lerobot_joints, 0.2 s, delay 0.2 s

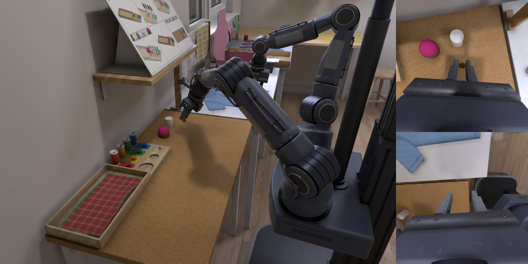R joints -31 -6 -38 115 -25 65 87, 344 -324 892, 9 1 -100, -99 -9 -9, 46. L joints -30 60 15 67 -56 50 -125, 600 -137 823, 49 -10 -87, -20 -98 0, 17. Torso joints 362. Base. Camera 104 907 1405, 33 -80 -50, -93 -37 -1
{"right_j1.pos": -31.5, "right_j2.pos": -6.2, "right_j3.pos": -38.2, "right_j4.pos": 114.5, "right_j5.pos": -25.3, "right_j6.pos": 64.5, "right_j7.pos": 87.0, "right_grip.pos": 41, "left_j1.pos": -29.9, "left_j2.pos": 60.0, "left_j3.pos": 14.8, "left_j4.pos": 66.8, "left_j5.pos": -55.9, "left_j6.pos": 50.0, "left_j7.pos": -125.3, "left_grip.pos": 15, "t1.pos": 362.4, "forward.pos": 0.0, "left.pos": 0.0, "turn_left.pos": 0.0}

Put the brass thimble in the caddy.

{"right_j1.pos": -31.5, "right_j2.pos": -6.2, "right_j3.pos": -38.3, "right_j4.pos": 114.5, "right_j5.pos": -25.3, "right_j6.pos": 64.5, "right_j7.pos": 87.0, "right_grip.pos": 41, "left_j1.pos": -26.0, "left_j2.pos": 53.0, "left_j3.pos": 12.2, "left_j4.pos": 76.5, "left_j5.pos": -56.8, "left_j6.pos": 46.7, "left_j7.pos": -121.2, "left_grip.pos": 13, "t1.pos": 362.4, "forward.pos": 0.0, "left.pos": -0.1, "turn_left.pos": 0.0}
